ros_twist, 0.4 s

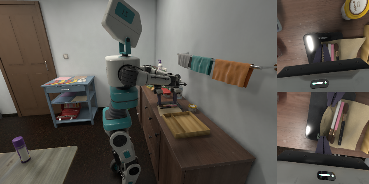R 409 138 33, 14 0 -99, -13 -99 -2, 2. L 550 107 31, 0 0 -100, -14 -99 0, 5. Base. Camera -86 -929 588, 24 91 -35, 97 -26 -2

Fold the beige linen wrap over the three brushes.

right_twist: {linear: {x: -0.003, y: 0.016, z: 0.013}, angular: {x: 0.14, y: -0.02, z: 0.00}}
right_gripper: {position: 0.005}
left_twist: {linear: {x: 0.006, y: 0.025, z: 0.016}, angular: {x: 0.14, y: -0.02, z: 0.02}}
left_gripper: {position: 0.007}
cmd_vel: {linear: {x: 0.000, y: 0.000}, angular: {z: 0.000}}
